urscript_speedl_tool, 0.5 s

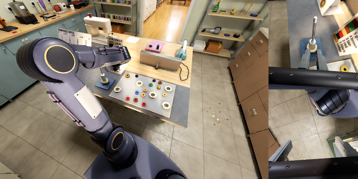R 348 303 -66, 0 100 0, -82 0 57, 110. L -182 436 537, -56 71 43, 61 0 80, 15. Camera 653, 0 78 62, 100 0 0

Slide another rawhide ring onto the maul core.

speedl(in_tool([0.000, 0.000, 0.000, 0.00, 0.00, 0.00]), a=5) # right
rq_move(0) # right
speedl(in_tool([-0.195, 0.003, 0.068, -0.06, 0.01, 0.06]), a=5) # left
rq_move(111) # left
